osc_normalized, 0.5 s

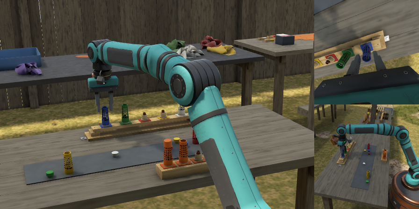R 874 307 113, 0 0 -100, 0 100 0, 37. Camera -786 497 634, 93 -22 -30, -24 -97 -3

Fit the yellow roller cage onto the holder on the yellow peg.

[-0.474, 0.257, 0.152, 0.000, 0.000, 0.000, 0.32]
